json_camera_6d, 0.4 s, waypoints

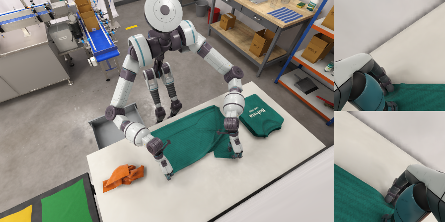R 5 424 1267, 4 59 81, 44 72 -54, 26, tips 21 33 153, 30 80 155, 6 80 154. L 476 306 1323, 5 59 81, -45 -71 55, 24, tips 21 -36 154, 30 -80 155, 6 -81 155. Base. Camera 2094, -5 -59 -81
{"right": {"position": [0.005, 0.424, 1.267], "rotation": [0.896, -0.382, 0.228, 0.443, 0.715, -0.541], "gripper": 0.026, "thumb": [0.021, 0.033, 0.153], "index": [0.030, 0.080, 0.155], "middle": [0.006, 0.080, 0.154]}, "left": {"position": [0.476, 0.306, 1.323], "rotation": [-0.892, 0.391, -0.228, -0.450, -0.707, 0.546], "gripper": 0.024, "thumb": [0.021, -0.036, 0.154], "index": [0.030, -0.080, 0.155], "middle": [0.006, -0.081, 0.155]}, "base": [0.000, 0.000, 0.000]}

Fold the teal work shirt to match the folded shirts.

{"right": {"position": [0.005, 0.427, 1.270], "rotation": [0.896, -0.382, 0.227, 0.442, 0.717, -0.539], "gripper": 0.012, "thumb": [0.022, 0.041, 0.153], "index": [0.030, 0.071, 0.155], "middle": [0.006, 0.074, 0.155]}, "left": {"position": [0.476, 0.308, 1.326], "rotation": [-0.888, 0.398, -0.232, -0.458, -0.706, 0.540], "gripper": 0.009, "thumb": [0.021, -0.044, 0.154], "index": [0.030, -0.070, 0.155], "middle": [0.006, -0.073, 0.154]}, "base": [0.000, 0.000, 0.000]}
